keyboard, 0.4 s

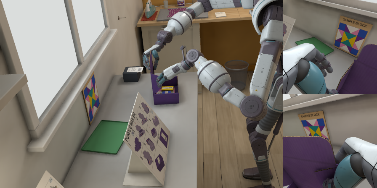R -42 947 2066, 1 73 -68, -100 -1 -2, 3, tips 21 35 153, 30 58 153, 6 57 152. L 28 934 1832, -42 75 51, 77 -1 64, 46, tips 21 -25 153, 30 -92 155, 6 -91 155. Base. Camera 1941, -6 48 87, 99 11 0

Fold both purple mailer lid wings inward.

R> x3 L> a46 f5 s26 k3 e22 l2 x1
